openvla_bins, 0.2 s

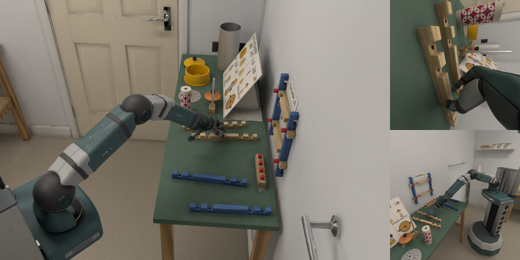R 131 15 1615, 67 56 48, 0 -65 76, 14, tips 15 27 125, 15 67 126, 6 44 74. Base. Camera 1095, 2 -76 -65

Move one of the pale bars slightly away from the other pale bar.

128 136 134 128 128 128 23 128 128 128 128 128 128 128 128 128 128 128 128
